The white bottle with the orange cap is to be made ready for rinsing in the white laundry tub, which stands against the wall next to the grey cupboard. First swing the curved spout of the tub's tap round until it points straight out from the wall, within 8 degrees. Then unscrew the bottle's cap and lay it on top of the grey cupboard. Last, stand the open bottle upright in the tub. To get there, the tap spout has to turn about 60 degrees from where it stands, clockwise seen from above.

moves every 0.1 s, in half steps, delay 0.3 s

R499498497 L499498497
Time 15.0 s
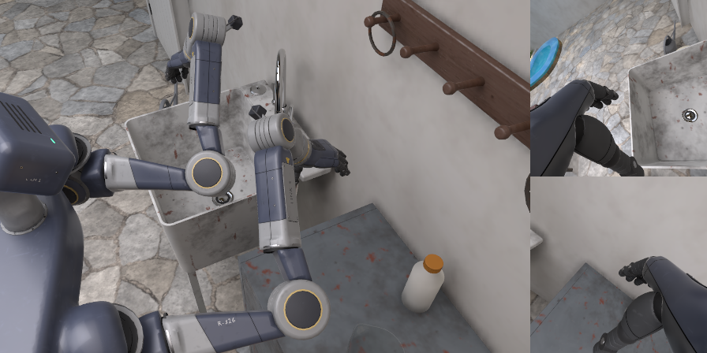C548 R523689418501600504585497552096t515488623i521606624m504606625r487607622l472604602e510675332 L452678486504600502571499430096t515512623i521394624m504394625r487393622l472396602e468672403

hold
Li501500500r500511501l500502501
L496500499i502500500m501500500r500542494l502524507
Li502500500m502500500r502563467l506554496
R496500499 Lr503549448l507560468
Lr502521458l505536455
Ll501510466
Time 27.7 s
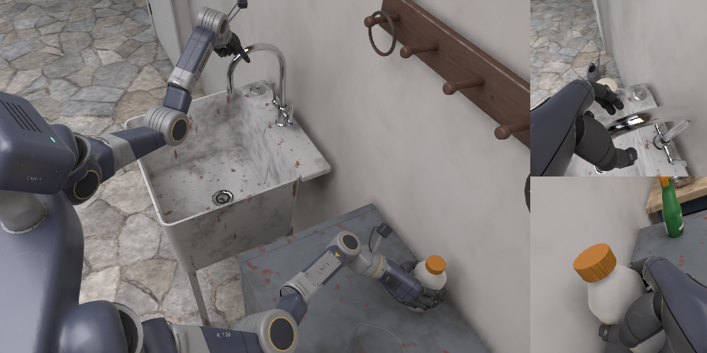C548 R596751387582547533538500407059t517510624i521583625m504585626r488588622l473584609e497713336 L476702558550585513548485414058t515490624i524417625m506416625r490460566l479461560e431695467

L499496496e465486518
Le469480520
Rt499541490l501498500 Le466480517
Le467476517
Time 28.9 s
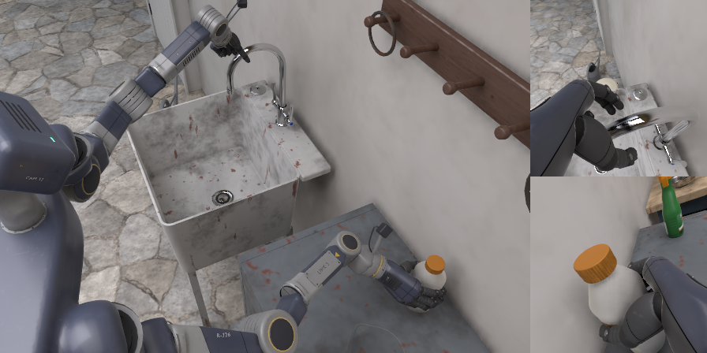C548 R595750387582547533538500407059t516509624i521583625m504585626r488588622l473584609e497713335 L475702558550585513548485414058t515490624i524417625m506416625r490460566l479461560e407684479

R477470501501488498500 L477456478500510500500
R467470504500480500500l501496501 L481456467501520503500
R455476509500474500500 L490464453501534504500
R445482514500466500500 L498476439500548506500e468504503
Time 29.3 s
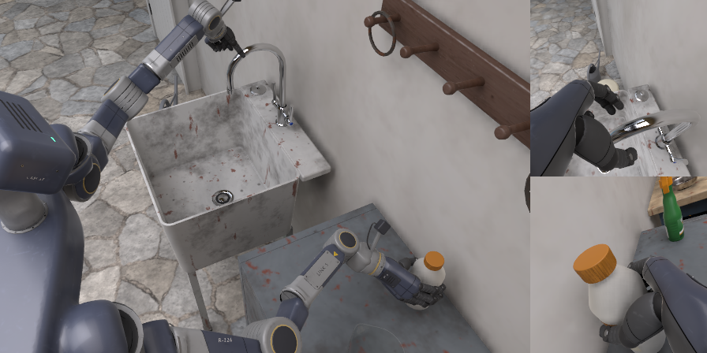C548 R593745387580547537542500409059t515509624i521583625m504585626r488588622l473585609e498714329 L471694555551585511545485412058t515490624i524417625m506416625r490460566l479461560e403683479

R438486518500458500500l501498500 L508486427500560506500
R433490519502454501500 L513492418500568508500
R433492519502452501500e481520431 L516496415501572509500
R436494518500452500500e485512435 L518498414504574508500
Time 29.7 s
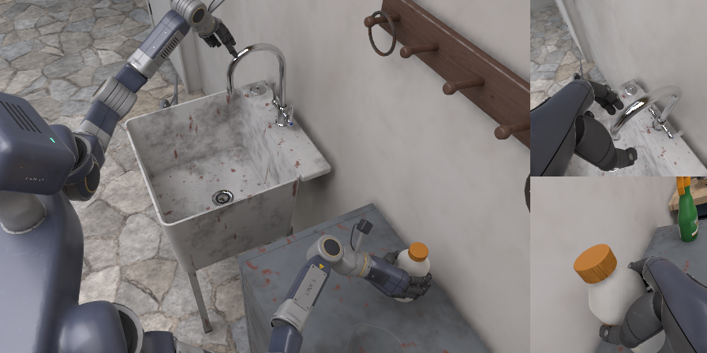C548 R582742391571547553560500420059t515509624i521582625m504585626r488588622l473584609e497719318 L470689544549587497518487403058t515490624i524417625m506416625r490460566l479461560e397683480

R436494516500454500500e485508439 L521498412505574506500
R439494515500454500500e487500441 L519498412505572506500
R440496513500452500500e492490443 L519500412505572506500
R440496511502452501500e501478444 L520502410506572506500
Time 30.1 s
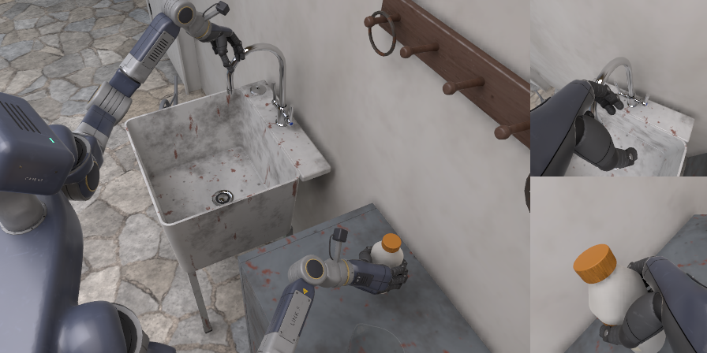C548 R567740396547547574584500446059t515509624i521582625m504585626r488588622l473585609e493725302 L474689525535590476465489407058t515490624i524417625m506416625r490460566l479461560e393687479

R441496509502452501500e513464445 L520502410507572504500
R444498506500452500500e524446451 L520504410508572502500
R446498504500452500500e534428456 L520506410508572500500
R446498504500454500500e544410467 L520506410508572500500
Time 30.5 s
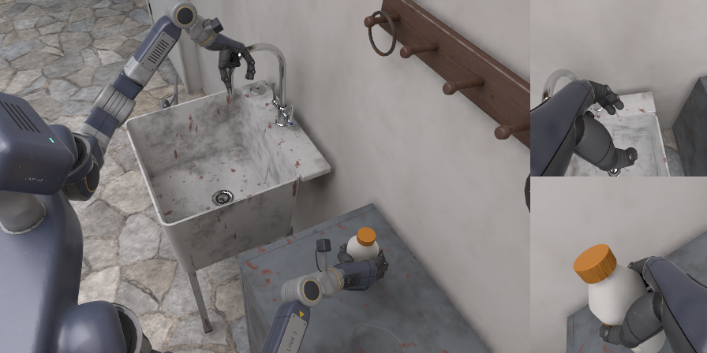C548 R550739401514547587599500485059t515509624i521582625m504585626r488588622l473585609e491721286 L478689503511593466417490445058t515490624i524417625m506416625r490460566l479461560e397689479

R447500502499454502500e548396481 L518506407507572498500
R448502500497452501500 L518508409507572498500
R450502499500452500500 L516510409508570496500e532488497
R453500498500454500500 L516512409506570495500e521478500
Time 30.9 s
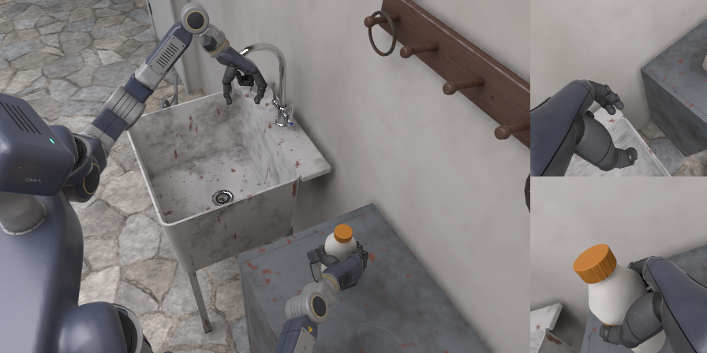C548 R536739403482547587598500521059t515509624i521582625m504585626r488588622l473585609e499704279 L482691483493596471400492497058t515490624i524417625m506416625r490460566l479461560e404690478

R451500497500454500500t502541490m501486497l501496501 L514512408506572495500e535480496
R451502497500454500500 L514512408506572494500e535480494
R451504495498452499500 L516514409504570493500e538476493
R450504491498452499500l501498500 L516516409502570492500e548480488
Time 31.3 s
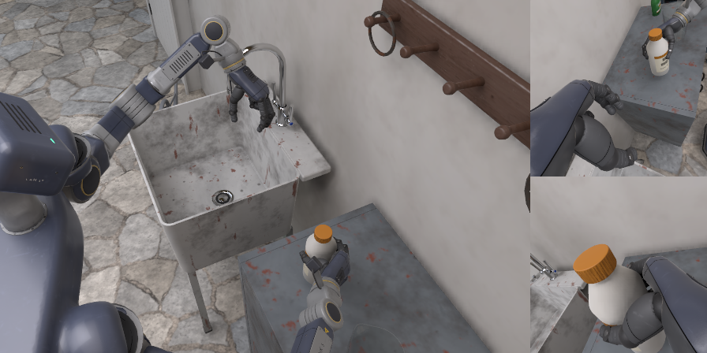C548 R524740402452547575584500554059t515510624i521583625m504585626r488588622l473585609e507682283 L485694463483597484414493550058t515490624i524417625m506416625r490460566l479461560e411687477

R450504491500452500500 L514518408500572492500e548474486
R451506489500454500500 L512518407500572492500e557476480
R451506489500454500500e509504547 L513518410500570492500e563478473
R452506487500454500500e506520542 L513520410499570491500e567486466
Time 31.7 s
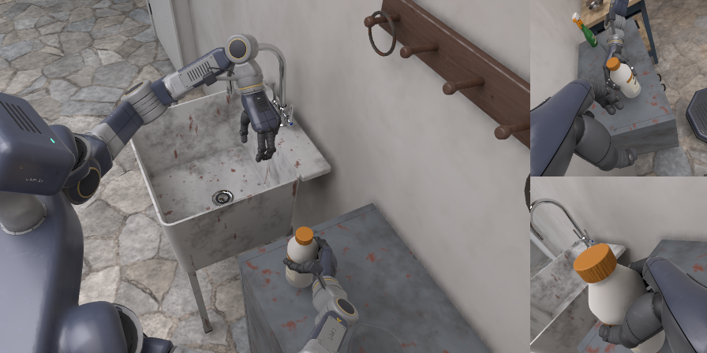C548 R514741400431547555563500578059t516510624i521583625m505585625r488588622l473584609e510674291 L488697446483598495447495585058t515490624i524417625m506416625r490460566l479461560e418683476

R452508485500454500500e506526542 L511522409497570491500e566484462
R455508484500456500500e503528537 L511524409496570492500e569476454
R460508486500462500500e502528534 L513524412496572492500e570474449
R468506488500470500500 L512524414494570492500e571484438
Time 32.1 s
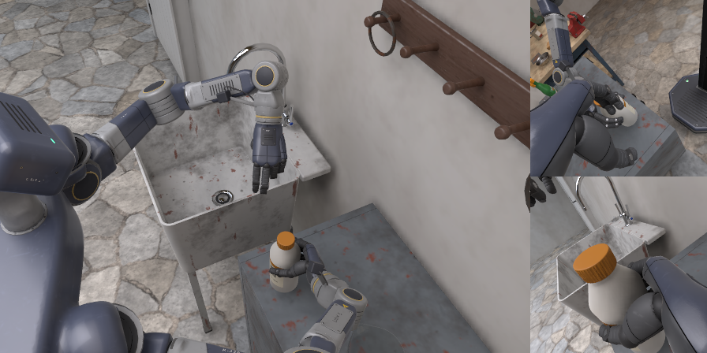C548 R501743396415547524527500596059t516510624i521583625m505585625r488588622l473585609e512675303 L492703423490599503507498600058t515490624i524417625m506416625r490460566l479461560e434677468

R476504490500478500500 L511524416494568494500e567486431
R483502495500486500500 L509524425494562494500e561486431
R490500497500492500500 L506518439495550494500e548484440
L505512456497534497500e528482456
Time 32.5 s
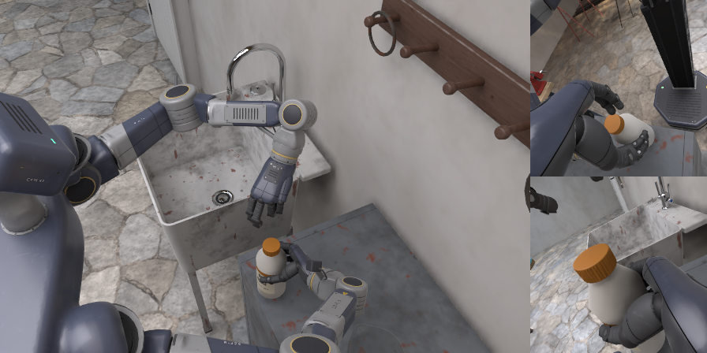C548 R495745393412547504505500600059t516510624i521583625m505585625r488588622l473585609e513679308 L495708406496600503552499585058t515490624i524417625m506416625r490460566l479461560e446674459

L502508473496520499500e517490472
L497504489498512499500
L497502497
hold
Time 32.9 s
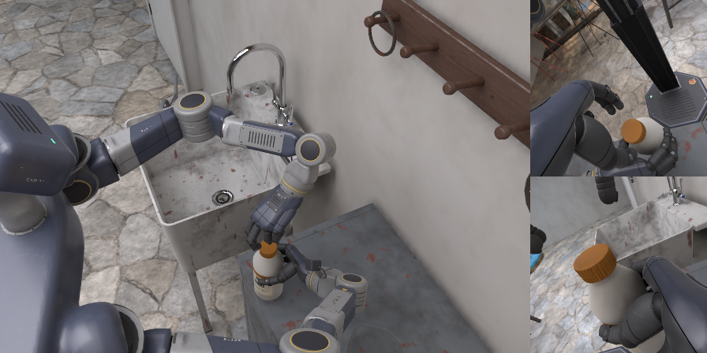C548 R494745392412547500500500600059t516510624i521583625m505585625r488588622l473585609e513679310 L498712394499600501578500563058t515490624i524417625m506416625r490460566l479461560e456670446

hold
hold
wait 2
R499500504
L497500503
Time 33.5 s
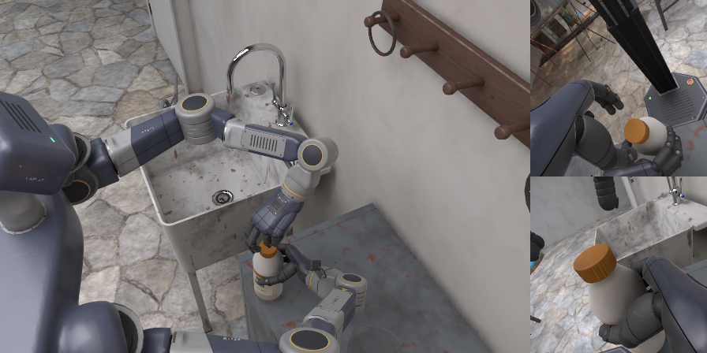C548 R494745393412547500500500600059t516510624i521583625m505585625r488588622l473585609e513679310 L498712393500600500580500560058t515490624i524417625m506416625r490460566l479461560e457670444

R497500503
R497498501 L496498501
hold
R498498499
Lt500502500i500498500m500498500
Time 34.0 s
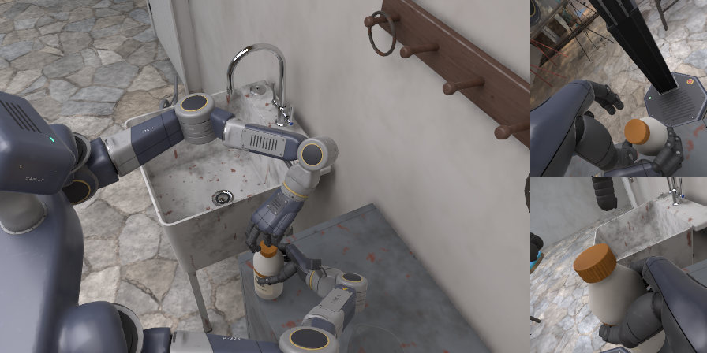C548 R494745393412547500500500600059t516510624i521583625m505585625r488588622l473585609e512679311 L498713393500600500580500560058t515490624i524417625m506416625r490460566l479461560e457670444

L497502501
L497506501498504499500
L496510501498506499500
L495514503498508499500
L495518503498510499500
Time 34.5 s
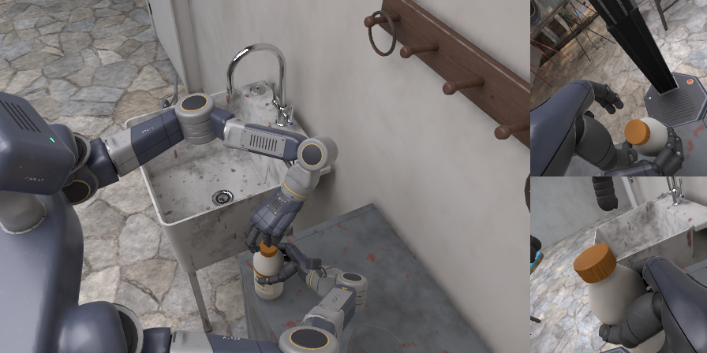C548 R494745393412547500500500600059t516510624i521583625m505585625r488588622l473585609e512679311 L498713393500600500580500560061t515491624i524415625m506415625r490460566l479461560e457670444

L496520501499508502500
L496522501499506502500
L496522501498506499500
L496520501
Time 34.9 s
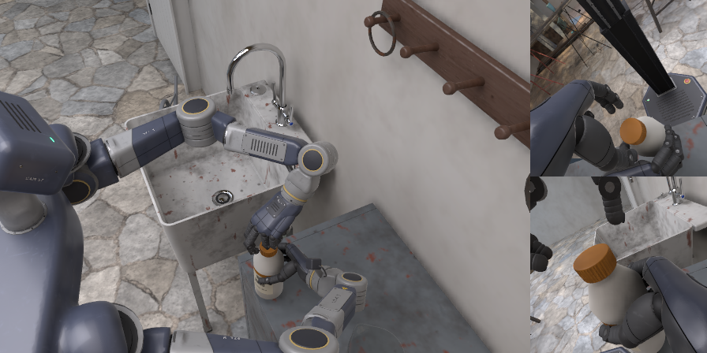C548 R494745393412547500500500600059t516510624i521583625m505585625r488588622l473585609e512679311 L497716394500600498584501554062t515492624i524415625m506415625r490460566l479461560e457672444

L496516501
L497512501
L498510499e503498497
L498506499
